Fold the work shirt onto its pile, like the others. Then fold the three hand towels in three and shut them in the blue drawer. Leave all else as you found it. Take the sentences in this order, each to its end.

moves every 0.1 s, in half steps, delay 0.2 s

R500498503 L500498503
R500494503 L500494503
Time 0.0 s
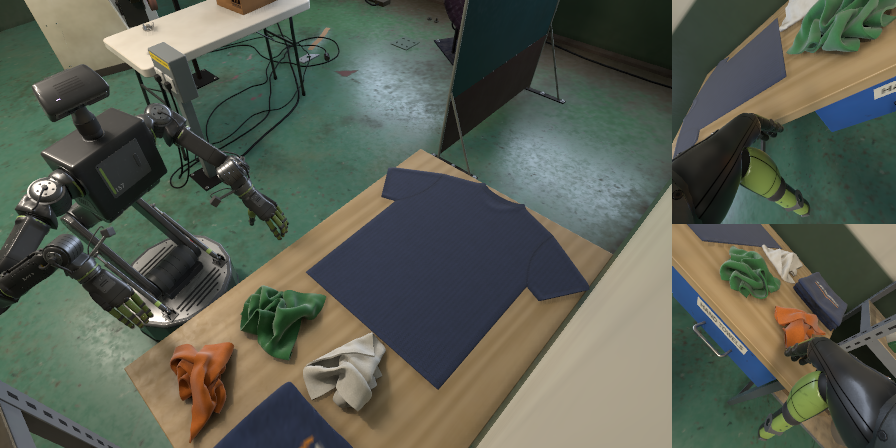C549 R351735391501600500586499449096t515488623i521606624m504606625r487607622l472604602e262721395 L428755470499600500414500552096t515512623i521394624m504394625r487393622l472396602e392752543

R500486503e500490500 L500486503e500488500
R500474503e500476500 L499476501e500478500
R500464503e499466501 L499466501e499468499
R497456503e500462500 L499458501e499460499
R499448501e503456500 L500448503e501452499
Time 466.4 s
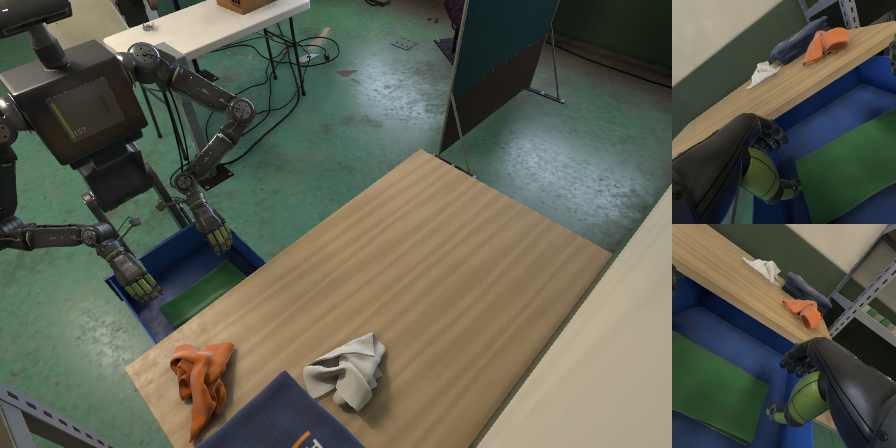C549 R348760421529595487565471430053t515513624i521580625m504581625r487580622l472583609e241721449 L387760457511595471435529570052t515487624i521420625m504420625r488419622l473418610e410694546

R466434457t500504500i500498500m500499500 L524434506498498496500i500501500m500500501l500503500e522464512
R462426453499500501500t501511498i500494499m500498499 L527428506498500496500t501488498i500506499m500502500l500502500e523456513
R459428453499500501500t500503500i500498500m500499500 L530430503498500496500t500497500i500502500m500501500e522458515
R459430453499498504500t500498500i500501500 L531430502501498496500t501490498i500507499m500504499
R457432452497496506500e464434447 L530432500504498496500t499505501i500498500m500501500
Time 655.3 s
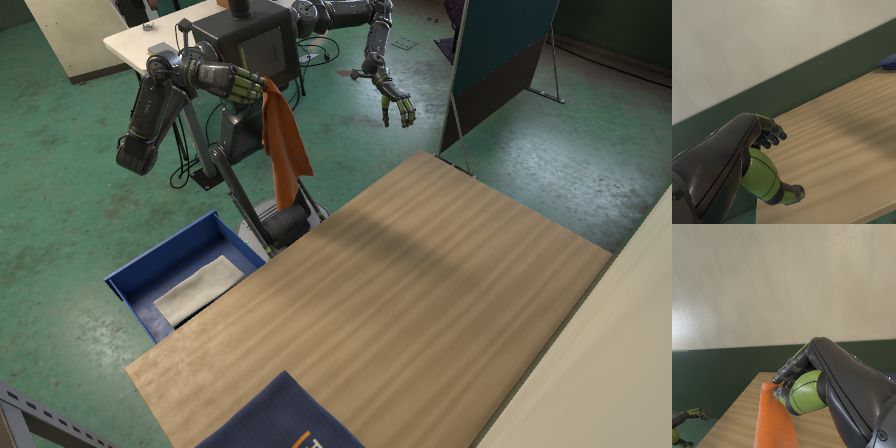C549 R444630482579552531555459427000t514536624i522550626m504547625r487547622l473549609e350679478 L539707541507586449438544566070t515496625i521411625m504411625r488410622l473410609e531664657

hold
hold
hold
hold
hold
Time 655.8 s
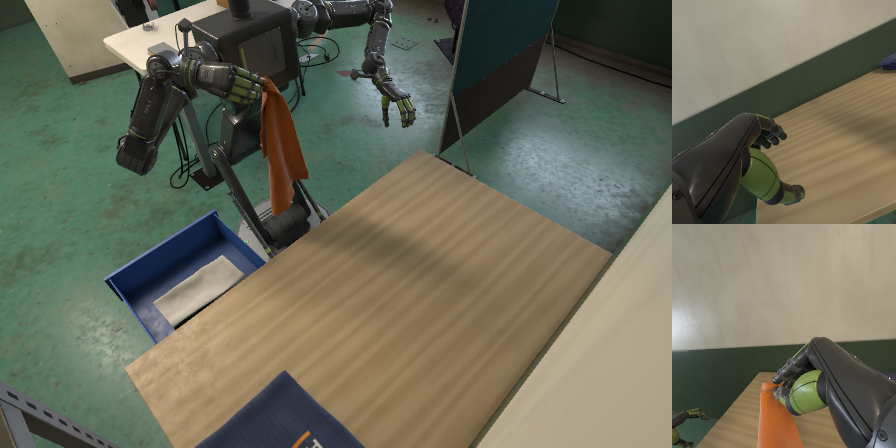C549 R444630482579552531555459427000t514536624i522550626m504547625r487547622l473549609e350679478 L539707541507586449438544566070t515496625i521411625m504411625r488410622l473410609e531664657

hold
hold
hold
hold
hold
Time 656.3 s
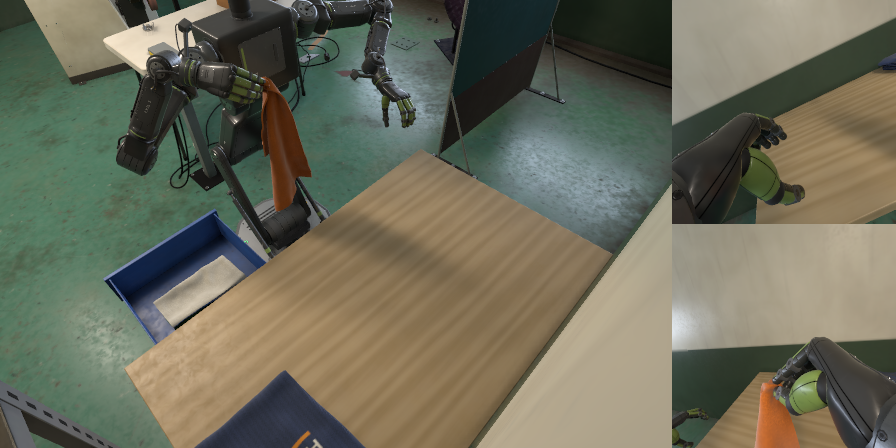C549 R444630482579552531555459427000t514536624i522550626m504547625r487547622l473549609e350679478 L539707541507586449438544566070t515496625i521411625m504411625r488410622l473410609e531664657

hold
hold
hold
hold
hold
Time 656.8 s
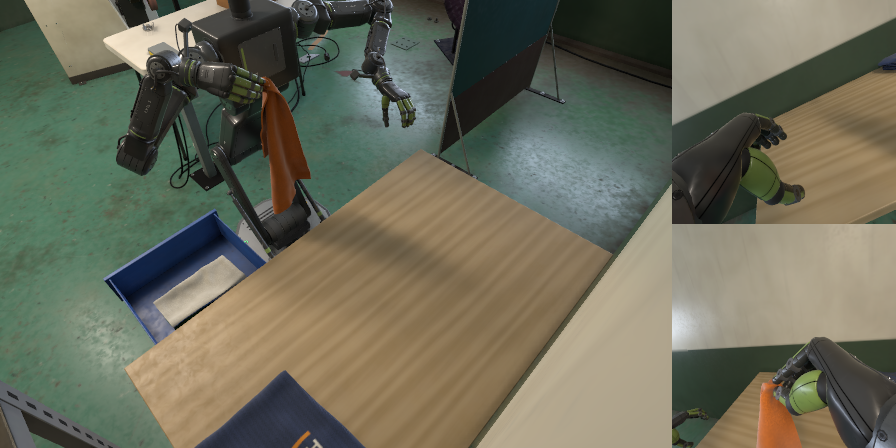C549 R444630482579552531555459427000t514536624i522550626m504547625r487547622l473549609e350679478 L539707541507586449438544566070t515496625i521411625m504411625r488410622l473410609e531664657

hold
hold
hold
hold
R502498504497496497500 L499496501499502501500t500491500i500506500m500505501r500510500l500504500
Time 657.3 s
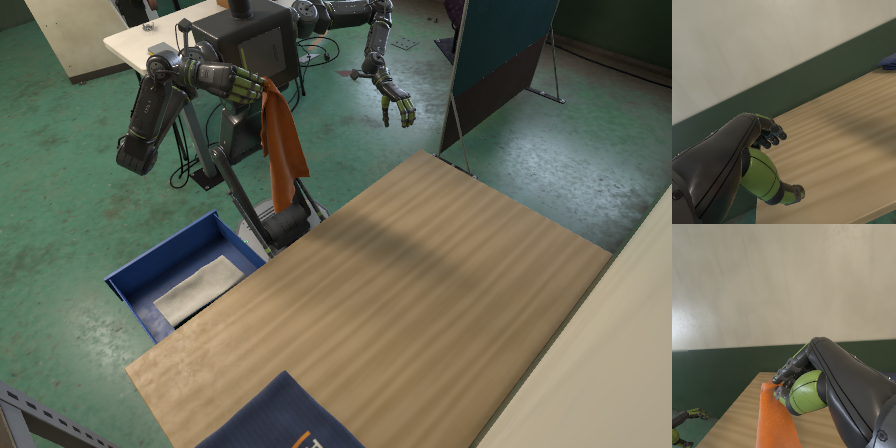C549 R444630482579552531555459427000t514536624i522550626m504547625r487547622l473549609e350679478 L539707541507586449438544566070t515496625i521411625m504411625r488410622l473410609e531664657

R506498505493494496500 L500494500499502504500t500490500l500504500
R509500508490490496500 L501492499500504506500t500496500m500505500r500505500l500502500
R513500509486486495500 L501490496500506508500t500497500i500505500m500505500r500503500l499498499
R516500512484484493500 L503490497500506508500t500498500i500502500m500501500l499501498
R516498512483484492500 L501488496500506508500t501486499i500507500m500503500
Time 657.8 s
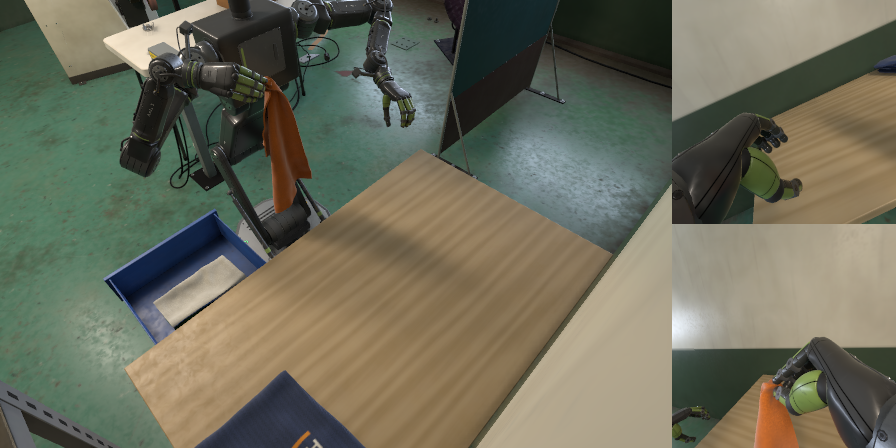C549 R446630483579552532558453433000t514536624i522550626m504547625r487547622l473549609e351681478 L539706540503586449439542567057t515488625i521417625m504416625r488418622l474417611e531663657

R516498512481484494500 L501488496499508510500t500497500i500503500
R516498512483482495500 L501486496499508510500t501487498i500509499m500506499
R516498512484482493500 L501486496499506510500t499506500i500499500m500501500
R517500514483482492500 L501488496500506511500
R516500512483484492500 L501488496500506511500
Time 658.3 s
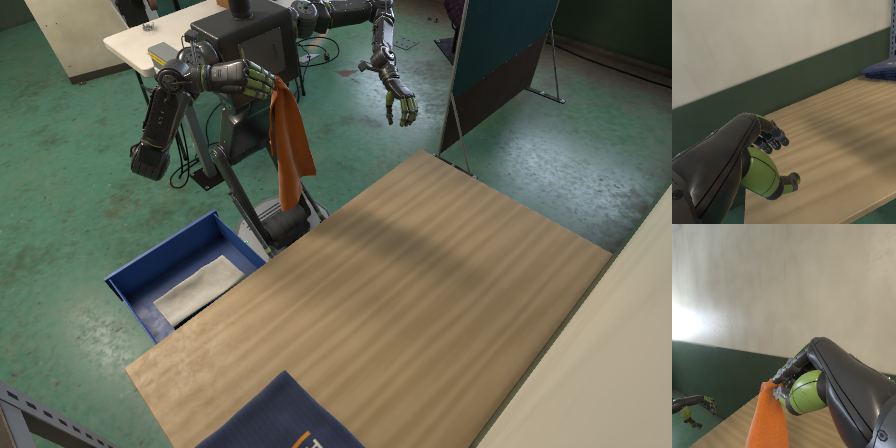C549 R451631486576554536564441452000t515536624i522550626m504547625r487547622l473549609e357684478 L539703539492586449440536571039t516477624i521425625m504422625r488420622l473418609e532661657

R516500512481484494500 L501488496499506510500i500498500
R516498512481484494500 L501488496499508510500
R516498512483482492500 L501488496500508508500
R516498512484482493500 L501488496500506508500
R516500512483484495500 L500488494499506510500
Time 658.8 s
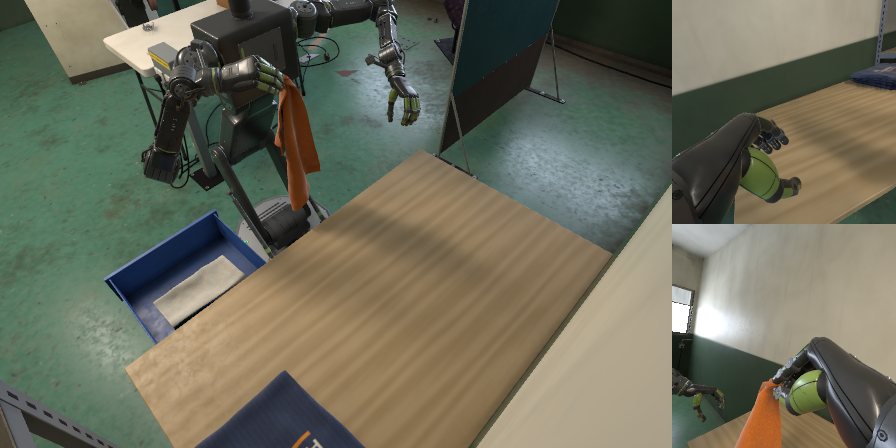C549 R456631489574555538566430473000t515536624i522550626m504547625r487547622l473549609e365687477 L540701537480584450441530575050t514485624i521421625m504421625r488420622l473418609e532659656

R516500512481484494500 L500488494499508510500
R516498512483482492500 L501488496499508510500
R516498512483482492500 L501488496499506510500
R516498512481482494500 L501488496500506511500
R516500512483484495500 L500488494500506511500
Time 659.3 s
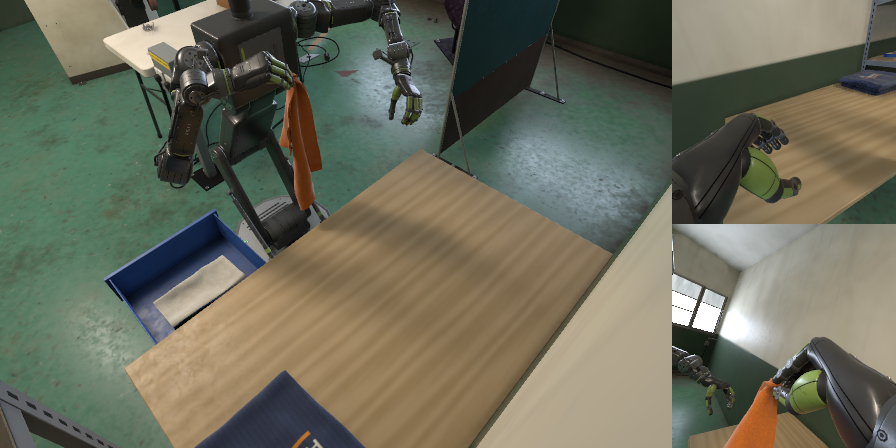C549 R461631492571557541564424495000t515535624i522550626m504547625r487547622l473549609e374689476 L540698536470582451443526578050t514485624i521421625m504421625r488420622l473418609e533658655

R516498512484484493500 L500488494499506510500
R515498514483482492500 L501488496499508510500
R516498512481482494500 L501488496500508508500
R516500512483484495500 L501488493500506508500
R514498511483484492500 L501488493499506510500
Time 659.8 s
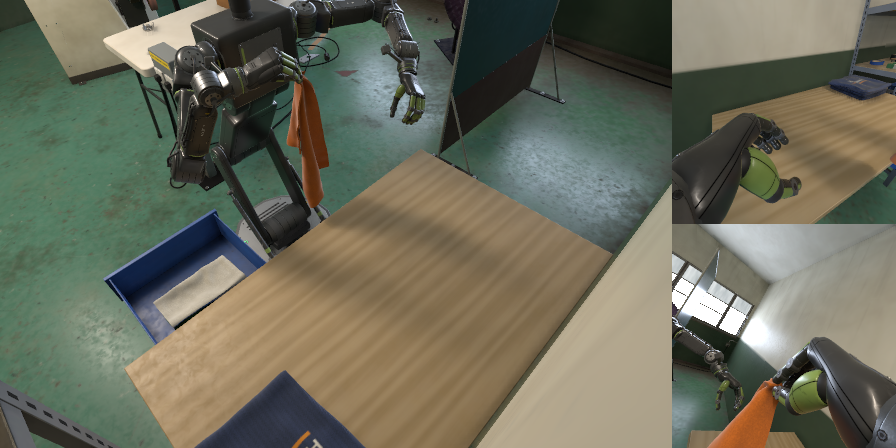C549 R466632495568560542559421518000t516535624i522550626m504546625r487547622l473549609e383688475 L540695534459578453446520582050t514485624i521421625m504421625r488420622l473418609e534658652

R514498511483484492500 L500488494499508510500
R514498511481484494500 L500486494499506510500
R515500514483482495500 L500488494499506510500
R515498514484482493500 L500488494499508510500
R516498512483484492500 L501488496502508510500
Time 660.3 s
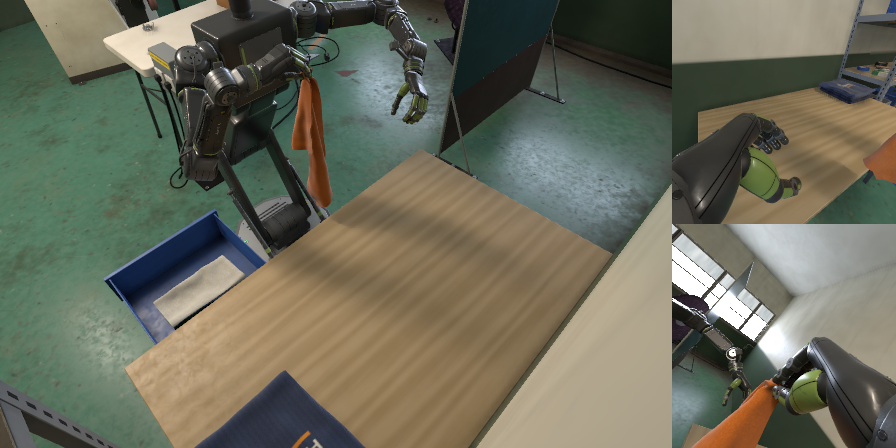C549 R471632498565563542550423540000t516535624i522550626m504546625r487547622l473549609e393686475 L541692532449574456450516585050t514485624i521421625m504421625r488420622l473418609e536659649

R516500512481484494500 L500488494502506510500
R514498511481482494500 L500488494499506510500e506500481
R514498511483482495500 L500488494499506510500
R514498511483484492500 L500488494499506510500
R514498511483484492500 L498488493499506510500
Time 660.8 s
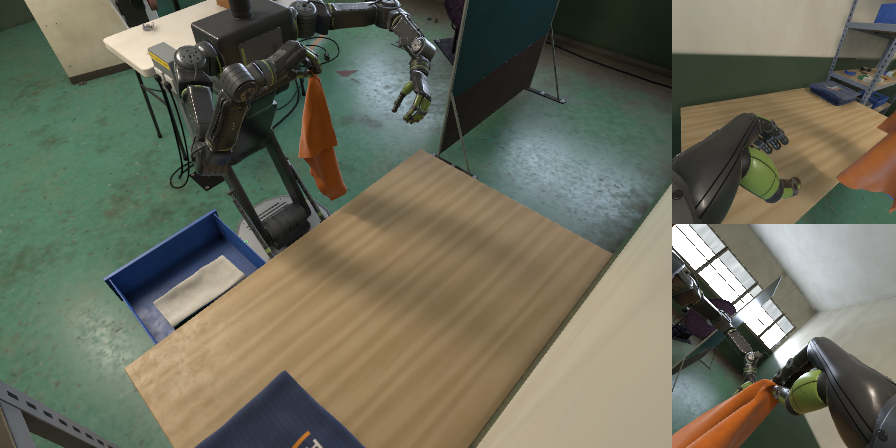C549 R476632501562567542537428559000t516536624i522550626m504546625r487547622l473549609e402682475 L541690531439568460454511588050t514485624i521421625m504421625r488420622l473418609e537660645

R514500511483484495500 L500488494500508508500
R516498512481484494500 L500488494500508508500
R515498514481482494500 L500488494499506510500
R513498512483482492500 L498488493500506511500
R513498512483484492500 L498488493499506510500
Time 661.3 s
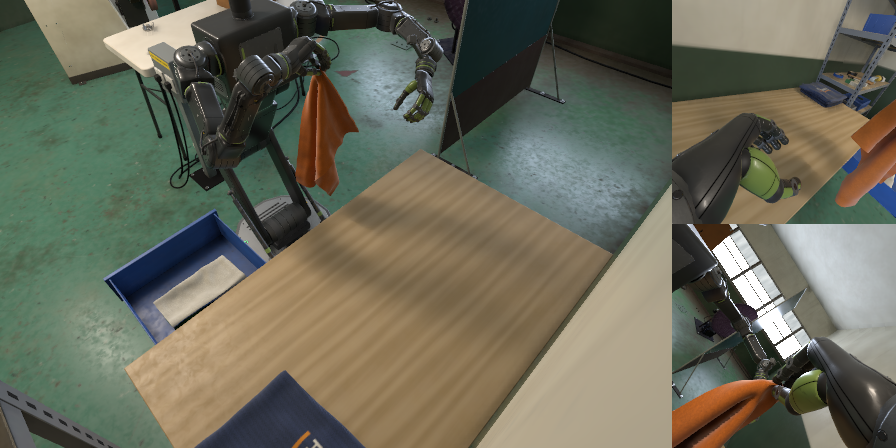C549 R481633504560570540523438575000t516536624i522550626m504546625r487547622l473549609e410676476 L542687529431562464459507591050t514485624i521421625m504421625r488420622l473418609e538661641

R514498511483484495500 L498488493499508510500
R514498511483484495500 L498488493499508510500
R514500511481482494500 L500488494500506508500
R515498514483482492500 L500488494500506508500
R515496514483484492500e521466504 L498488493499506510500
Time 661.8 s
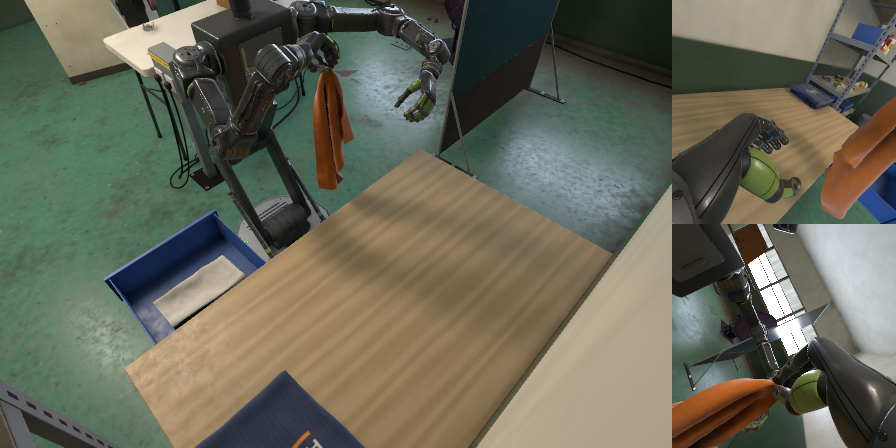C549 R486633507557573538507450586000t516536624i522550626m504546625r487547622l473549609e418670478 L542684527423555468465504594050t514485624i521421625m504421625r488420622l473418609e539663635

R513498512481484494500e510462498 L498488493499508510500
R512498511481484494500e506460497 L498488493500508511500
R513498509484484493500e506464500 L498488493500506508500
R513500509486486495500e513468504 L497490494500506508500
R509498508489488495500e511476505 L498490496500504506500
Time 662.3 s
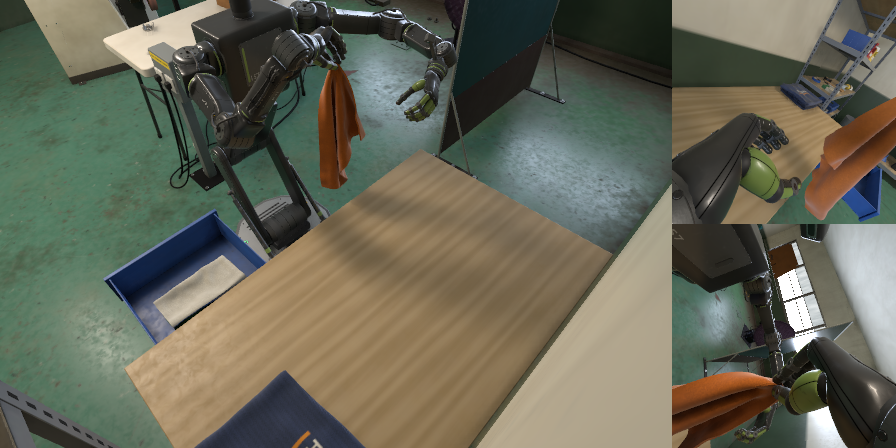C549 R491633510556575534490465593000t517536624i522550626m504546625r487547622l473549609e422661478 L542681526416547474471501596050t514485624i521421625m504421625r488420622l473418609e540664629

R504498507491492497500e507482504 L497494497500502506500
R500496506494496497500e504484501 L496494499500502503500
hold
L497496500
R496500499
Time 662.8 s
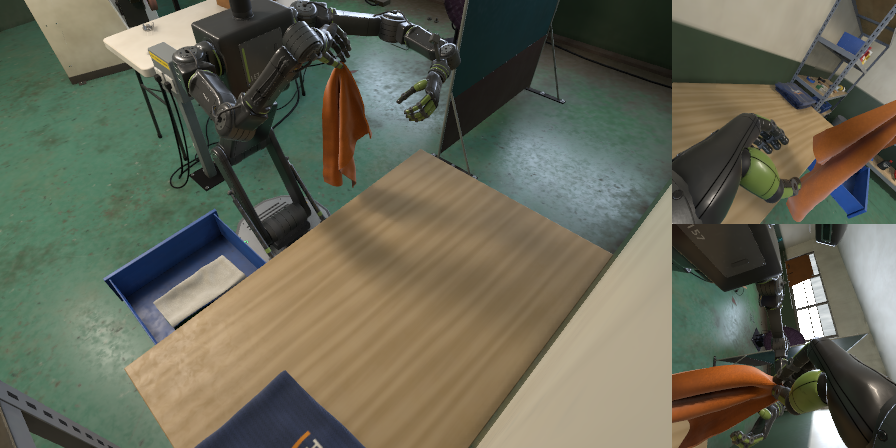C549 R494633512556577532481474595000t517536624i522551626m504546625r487547622l473549609e424655479 L542680525413543476474500597050t514485624i521421625m504421625r488420622l473418609e540664626

hold
hold
hold
hold
hold
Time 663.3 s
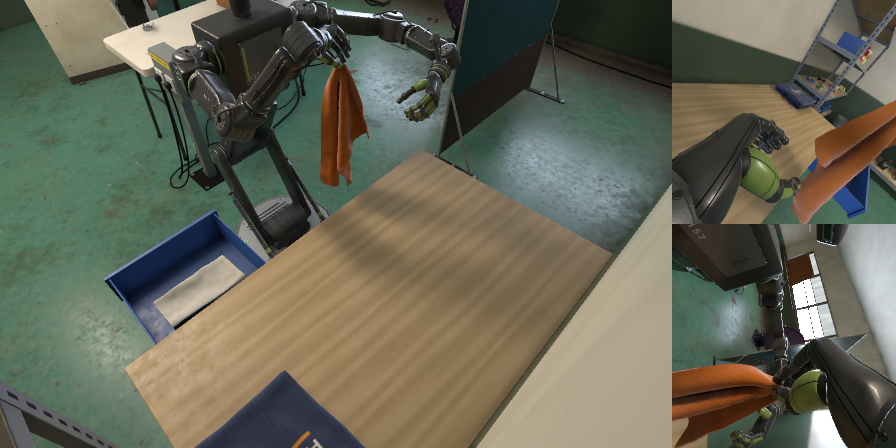C549 R494634512556577532482474595000t517536624i522551626m504546625r487547622l473549609e424655479 L542680525413543477474500597050t514485624i521421625m504421625r488420622l473418609e540664626

R493498499
hold
hold
hold
hold
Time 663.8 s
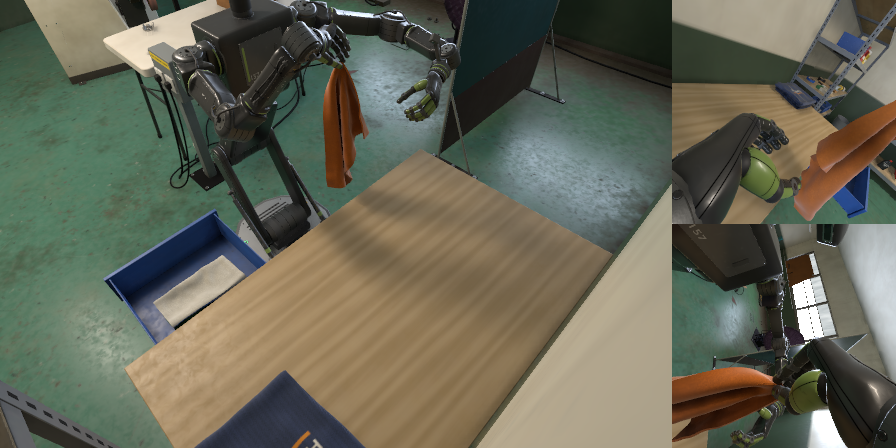C549 R493634511556576532482474595000t517536624i522551626m504546625r487547622l473549609e424655478 L542680525413543477474500597050t514485624i521421625m504421625r488420622l473418609e540664626

hold
hold
hold
hold
hold
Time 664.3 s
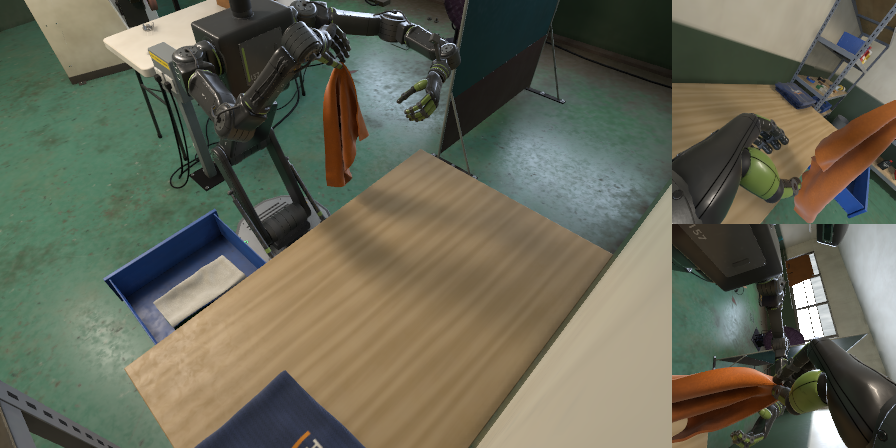C549 R493634511556577532482474595000t517536624i522551626m504546625r487547622l473549609e424655478 L542680525413543477474500597050t514485624i521421625m504421625r488420622l473418609e540664626

hold
hold
hold
hold
hold
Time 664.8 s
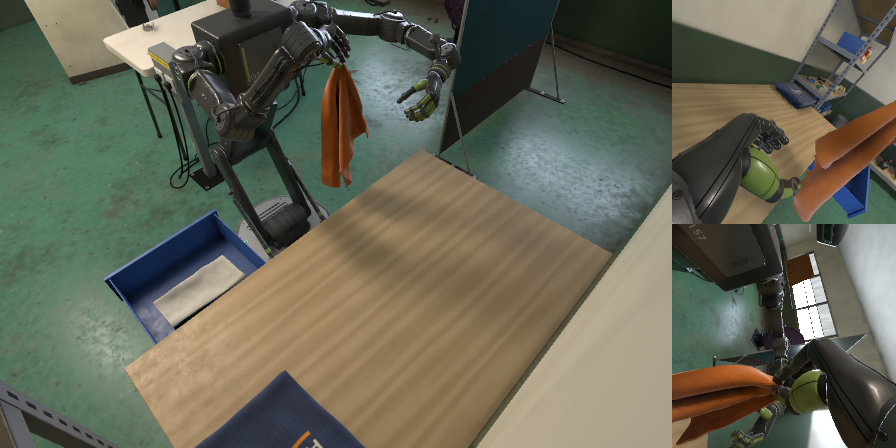C549 R493634511556577532482474595000t517536624i522551626m504546625r487547622l473549609e424655478 L542680525413543477474500597050t514485624i521421625m504421625r488420622l473418609e540664626

hold
hold
hold
hold
hold
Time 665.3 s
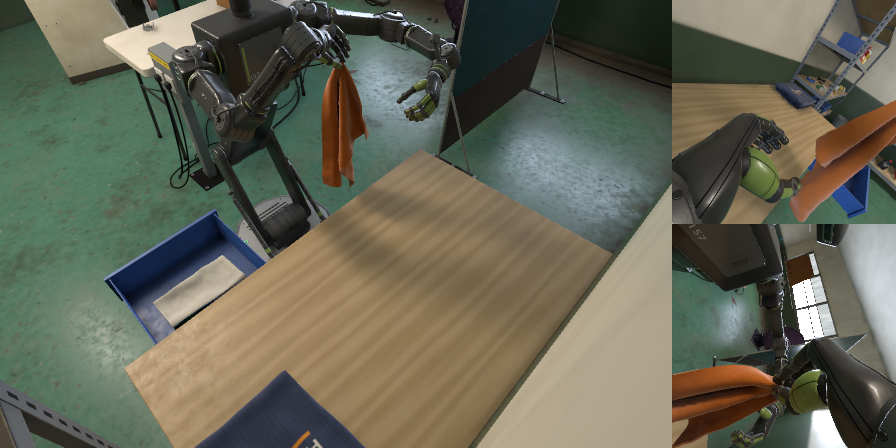C549 R493634511556577532482474595000t517536624i522551626m504546625r487547622l473549609e424655478 L542680525413543477474500597050t514485624i521421625m504421625r488420622l473418609e540664626

hold
hold
hold
hold
hold
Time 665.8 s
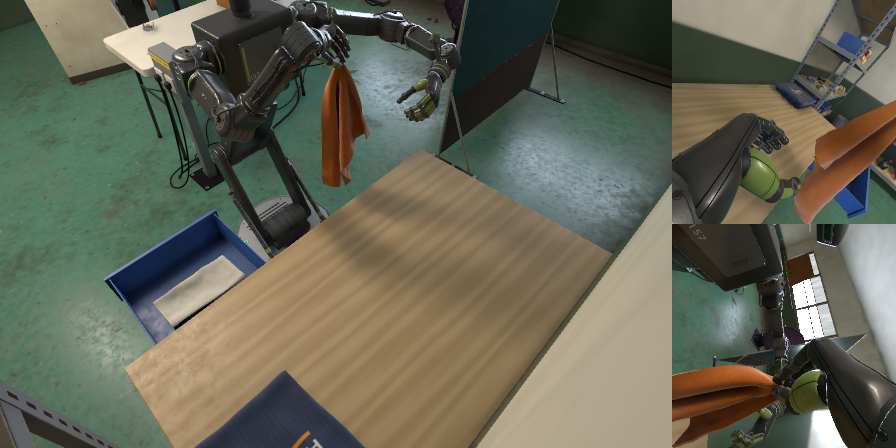C549 R493634511556577532482474595000t517536624i522551626m504546625r487547622l473549609e424655478 L542680525413543477474500597050t514485624i521421625m504421625r488420622l473418609e540664626

hold
hold
hold
hold
hold
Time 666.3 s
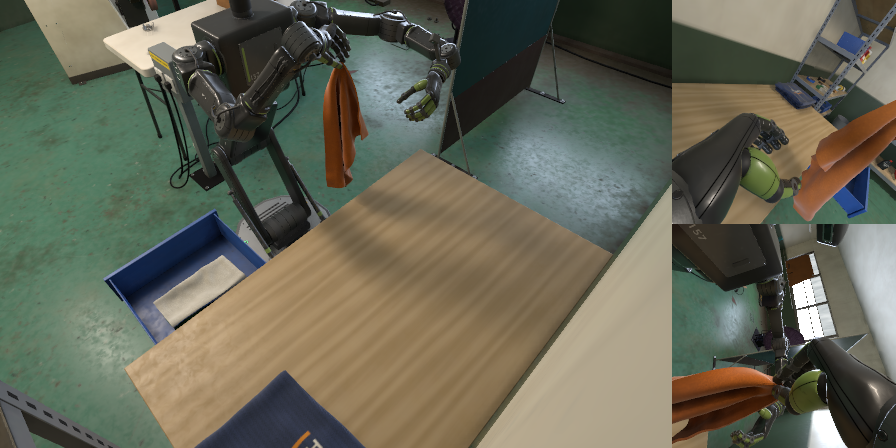C549 R493634511556577532482474595000t517536624i522551626m504546625r487547622l473549609e424655478 L542680525413543477474500597050t514485624i521421625m504421625r488420622l473418609e540664626

hold
hold
hold
hold
hold
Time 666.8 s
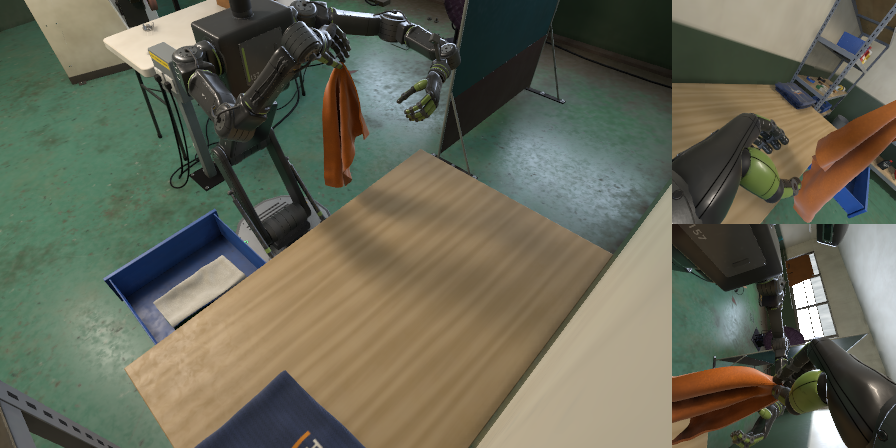C549 R493634511556577532482474595000t517536624i522551626m504546625r487547622l473549609e424655478 L542680525413543477474500597050t514485624i521421625m504421625r488420622l473418609e540664626

hold
hold
hold
hold
hold
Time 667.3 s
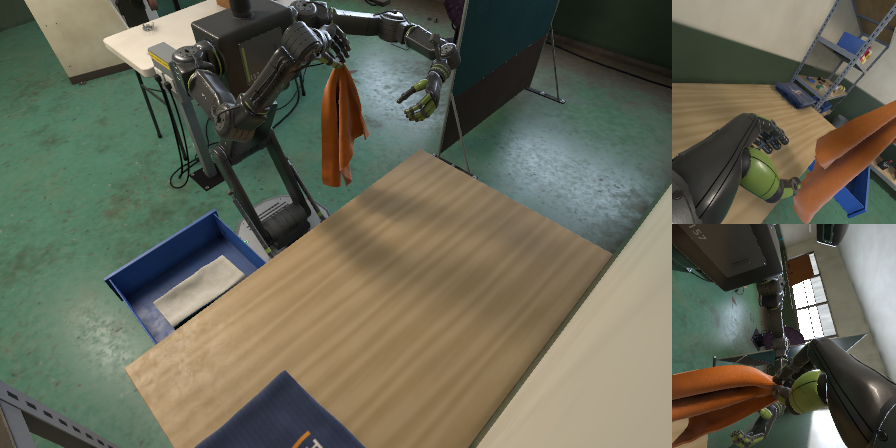C549 R493634511556577532482474595000t517536624i522551626m504546625r487547622l473549609e424655478 L542680525413543477474500597050t514485624i521421625m504421625r488420622l473418609e540664626

hold
hold
hold
L489500498497496500500t501504500i500497500m500497500r500497500l500496500
L479502496493490502500i500496500m500496500r500496500
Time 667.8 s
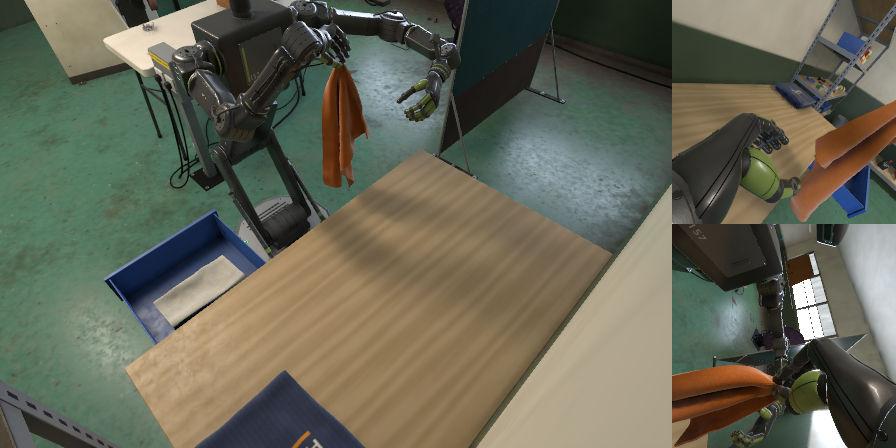C549 R493634511556577532482474595000t517536624i522551626m504546625r487547622l473549609e424655478 L542680525413543477474500597050t514485624i521421625m504421625r488420622l473418609e540664626

L467504494489484503500e493528531
L459506491486480503500
L453508489483478503500t500501500
L453504489483478503500
L453508489485478505500e484534529
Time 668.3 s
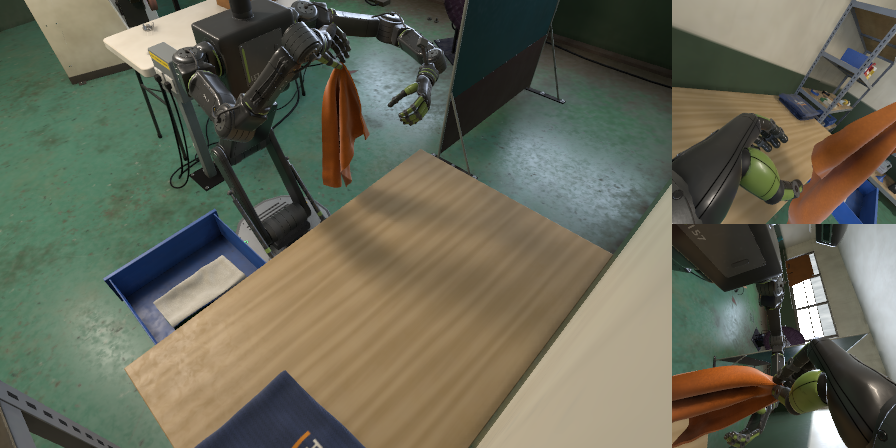C549 R493634511556577532482474595000t517536624i522551626m504546625r487547622l473549609e424655479 L535681523416538462462507592057t515489624i521417625m504417625r488416622l472414609e539669633

L454508487485478505500e482538525
L453508489485478505500e482538519
L456506489486478503500
L463506493487482502500
L474504495490488502500
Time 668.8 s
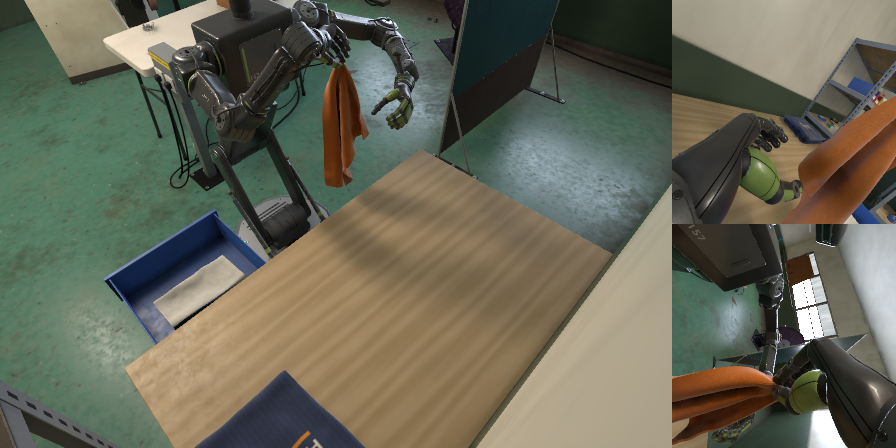C549 R493634511556576532482474595000t517536624i522551626m504546625r487547622l473549609e424655479 L524683519425528440443518580058t515490624i521417625m504417625r488416622l472414609e534676642

L484500496
hold
hold
hold
L497498500
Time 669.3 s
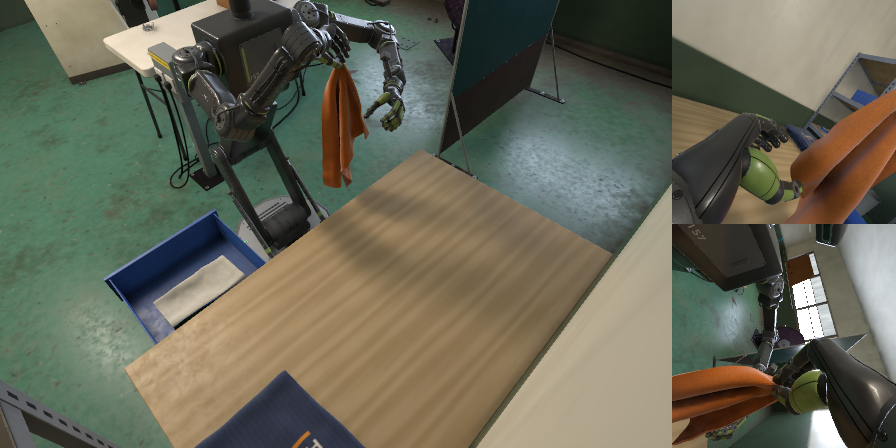C549 R493634511556577532482474595000t517536624i522551626m504546625r487547622l473549609e424655479 L520684518429524433437522575058t515490624i521417625m504417625r488416622l472414609e532680643

hold
hold
hold
hold
hold
hold
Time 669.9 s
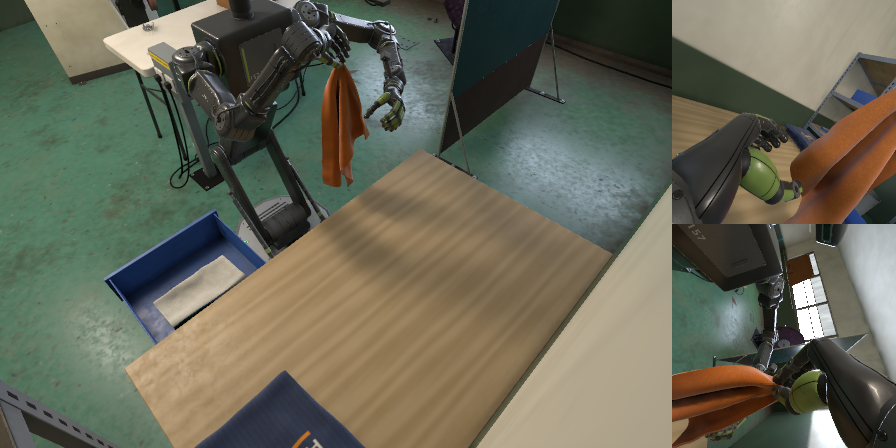C549 R493634511556577532482474595000t517536624i522551626m504546625r487547622l473549609e424655479 L520684517429524434437522575058t515490624i521417625m504417625r488416622l472414609e532680643

hold
hold
hold
hold
hold
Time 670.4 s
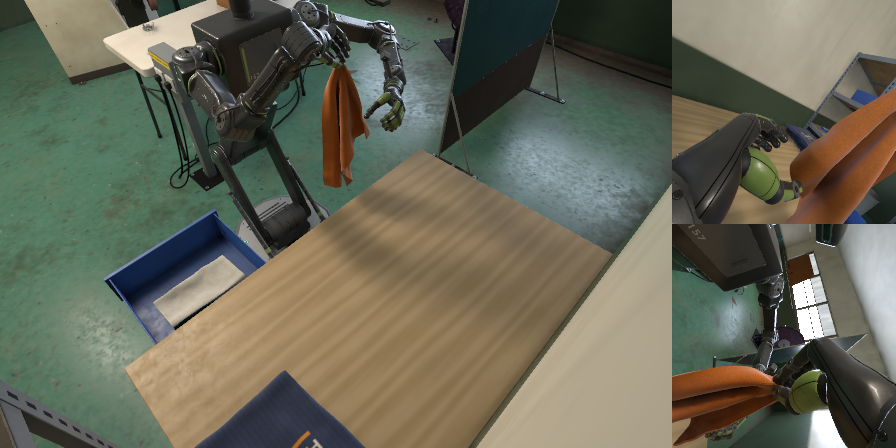C549 R493634511556577532482474595000t517536624i522551626m504546625r487547622l473549609e424655479 L520684517429524434437522575058t515490624i521417625m504417625r488416622l472414609e532680643

hold
hold
hold
hold
hold
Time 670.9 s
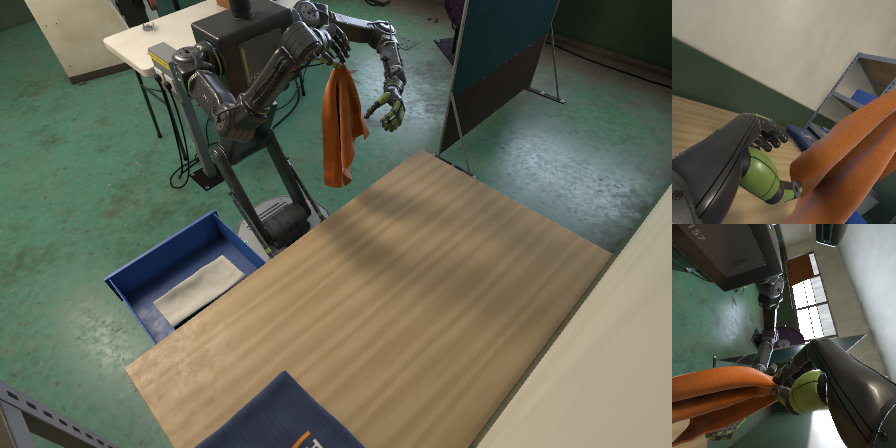C549 R493634511556577532482474595000t517536624i522551626m504546625r487547622l473549609e424655479 L520684517429524434437522575058t515490624i521417625m504417625r488416622l472414609e532680643

hold
hold
hold
hold
hold
hold
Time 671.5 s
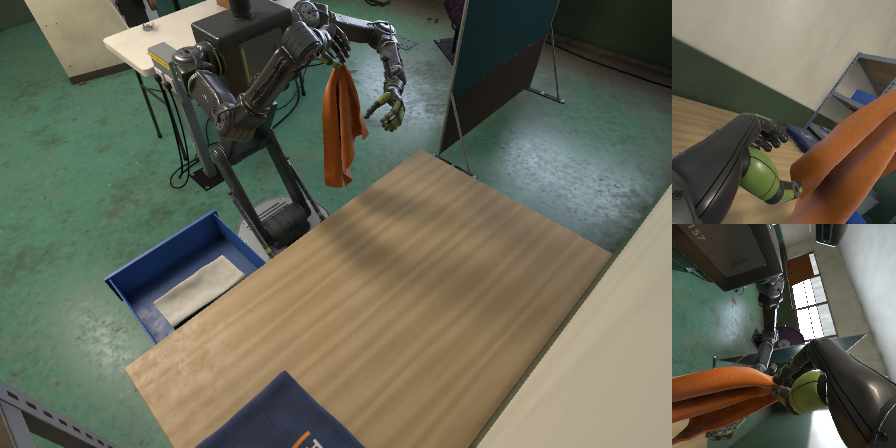C549 R493634511556577532482474595000t517536624i522551626m504546625r487547622l473549609e424655479 L520684517429524434437522575058t515490624i521417625m504417625r488416622l472414609e532680643

hold
hold
hold
hold
hold
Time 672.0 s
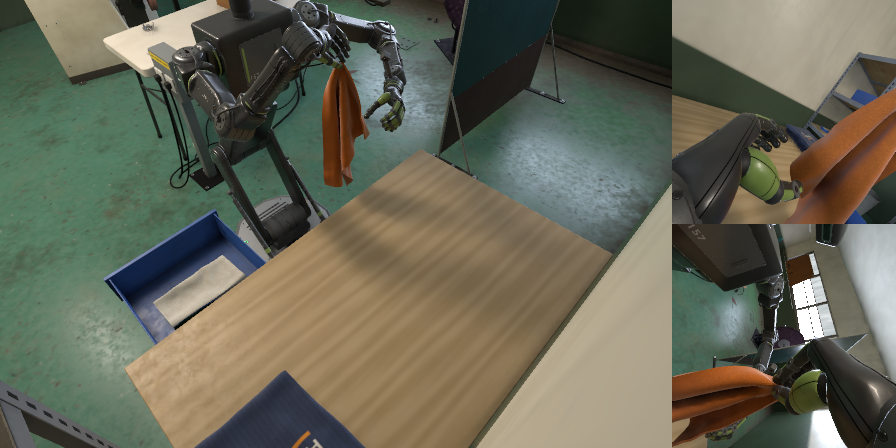C549 R493634511556577532482474595000t517536624i522551626m504546625r487547622l473549609e424655479 L520684517429524434437522575058t515490624i521417625m504417625r488416622l472414609e532680643

hold
hold
hold
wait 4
L494498497
L491500495
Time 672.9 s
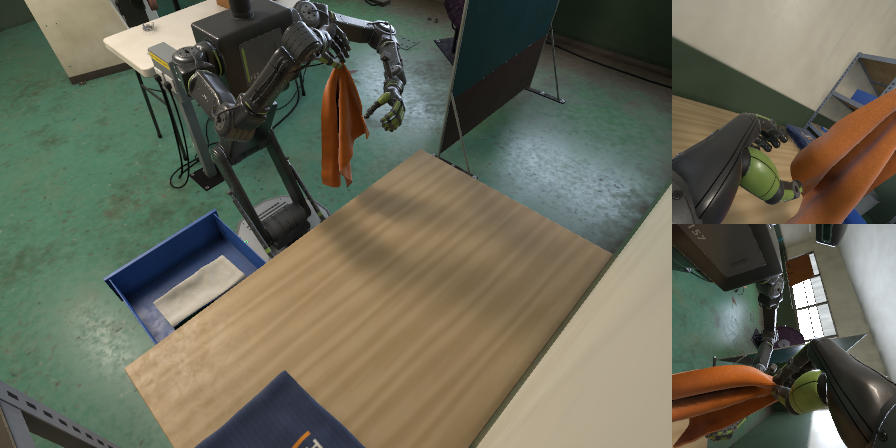C549 R493634511556577532482474595000t517536624i522551626m504546625r487547622l473549609e424655479 L520684517429524434437522575058t515490624i521417625m504417625r488416622l472414609e532680643

L486502489
L483504486
L481506485
L481504485
L478504485
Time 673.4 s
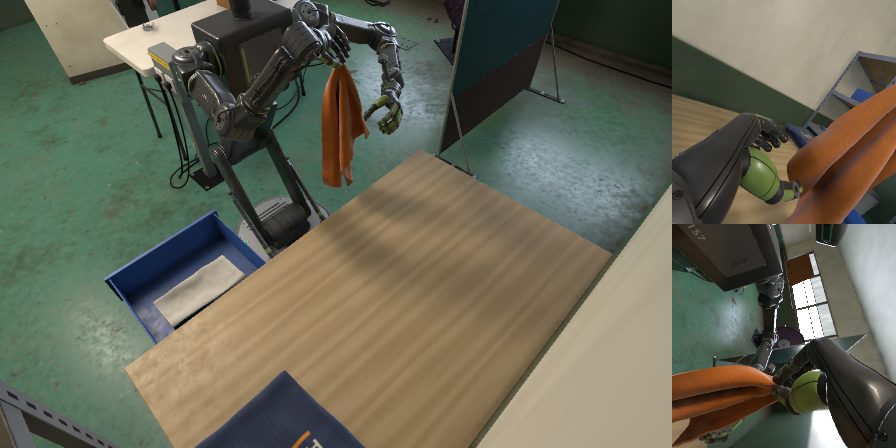C549 R493634511556577532482474595000t517536624i522551626m504546625r487547622l473549609e424655479 L518686515429524434437522575058t515490624i521417625m504417625r488416622l472414609e533680641

L481504485
L481504485
L481506485
L481504485
L481506485
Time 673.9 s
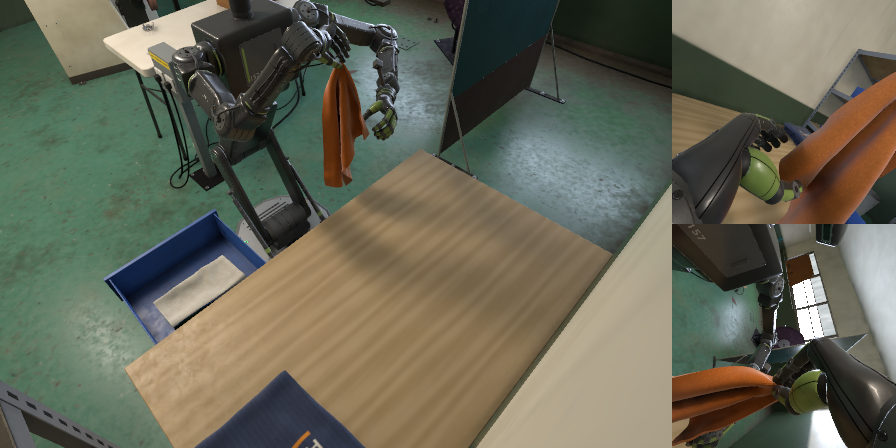C549 R493634511556577532482474595000t517536624i522551626m504546625r487547622l473549609e424655479 L513687511429524434437522575058t515490624i521417625m504417625r488416622l472414609e534681637

L484504488
L488500492
hold
hold
hold
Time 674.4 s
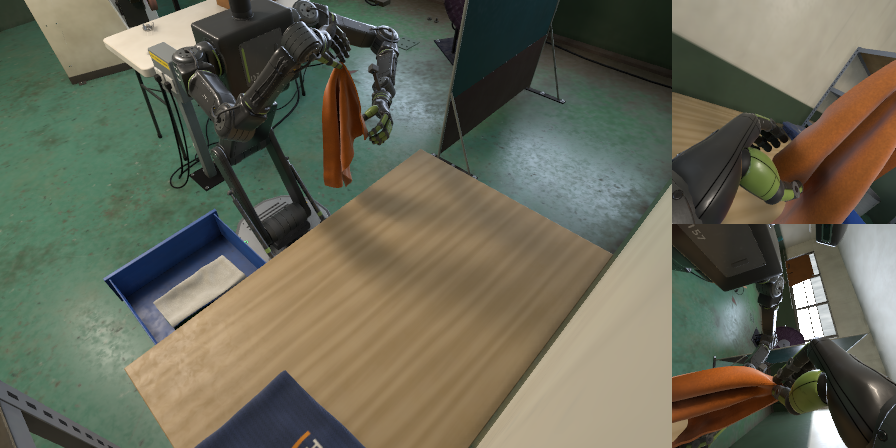C549 R493634511556577532482474595000t517536624i522551626m504546625r487547622l473549609e424655479 L510689508429524434437522575058t515490624i521417625m504417625r488416622l472414609e535681633

hold
hold
Lt500496500i500504500m500504500r500504500l500505500
Lt500495500i500505500m500505500r500505500l500506500
Lt500495500i500505500m500505500r500505500l500506500
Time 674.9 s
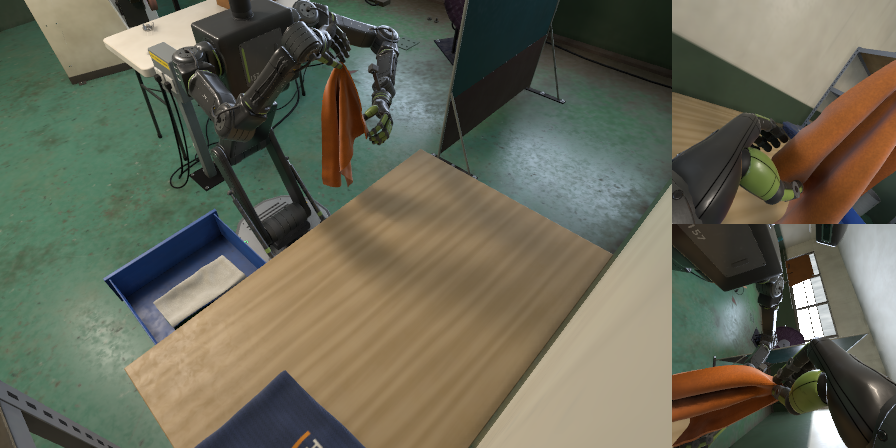C549 R493634511556577532482474595000t517536624i522551626m504546625r487547622l473549609e424655479 L510689508429524434437522575058t515490624i521417625m504417625r488416622l472414609e535681633

Lt500496500i500505500m500505500r500505500l500506500
Lt500496500i500505500m500505500r500505500l500506500
Lt500496500i500505500m500505500r500505500l500506500
Lt500496500i500505500m500505500r500505500l500506500
Lt500496500i500505500m500505500r500505500l500506500
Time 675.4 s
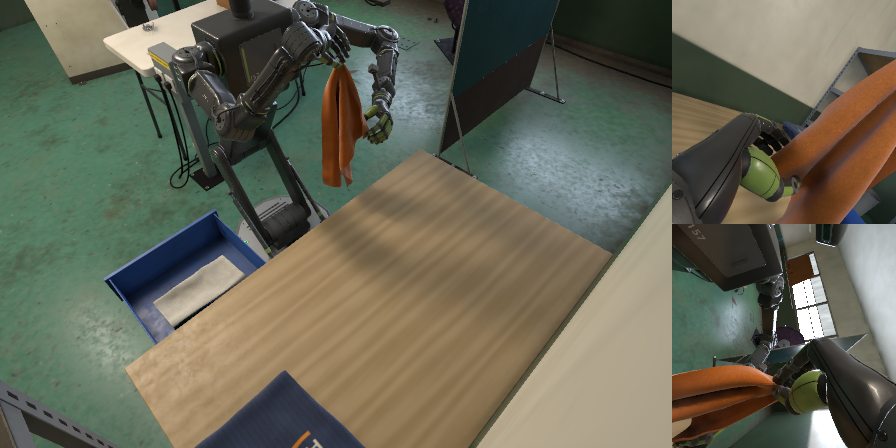C549 R493634511556577532482474595000t517536624i522551626m504546625r487547622l473549609e424655479 L510689508429524434437522575043t515483624i521425625m504425625r488425622l472425609e535681633

Lt500496500i500505500m500505500r500505500l500505500
Lt500496500i500505500m500505500r500505500l500505500
Lt500496500i500505500m500505500r500505500l500505500
Lt499495500i500505500m500505500r500505500l500505500
Lt499495500i500505500m500505500r500505500l500505500
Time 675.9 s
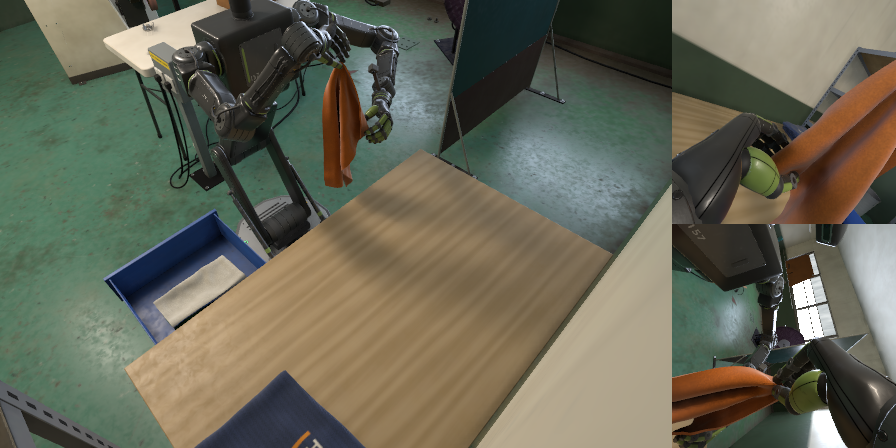C549 R493634511556577532482474595000t517536624i522551626m504546625r487547622l473549609e424655479 L510689508429524434437522575030t516477624i521433625m504433625r488432622l472433609e535681633

Lt500495500i500505500m500505500r500505500l500505500
Lt500495500i500505500m500505500r500505500l500505500
Lt500495500i500505500m500505500r500505500l500505500
Lt500495500i500505500m500505500r500505500l501505500
Lt500495500i500505500m500505500r500505500l501505500
